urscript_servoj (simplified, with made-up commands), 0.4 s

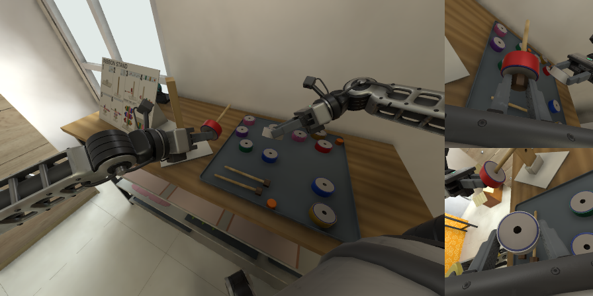R joints 90 97 -94 110 -35 61 -41, 379 -308 165, 29 81 -51, 68 -55 -48, 56. L joints 66 28 -74 115 -131 36 57, 433 -113 169, 36 -87 -35, -72 -49 49, 22. Torso joints 335. Base. Head -23 42. Camera 117 -33 415, 69 -29 -67, -39 -92 0
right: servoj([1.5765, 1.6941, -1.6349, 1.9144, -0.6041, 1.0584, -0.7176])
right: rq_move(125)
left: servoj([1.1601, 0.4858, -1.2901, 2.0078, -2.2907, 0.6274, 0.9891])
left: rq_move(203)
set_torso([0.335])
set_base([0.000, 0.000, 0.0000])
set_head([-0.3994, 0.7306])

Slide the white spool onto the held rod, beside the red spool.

right: servoj([1.5569, 1.4316, -1.6086, 1.6079, -0.3750, 1.1790, -0.5850])
right: rq_move(148)
left: servoj([1.1599, 0.4863, -1.2903, 2.0076, -2.2897, 0.6257, 0.9880])
left: rq_move(255)
set_base([0.000, 0.000, 0.0003])
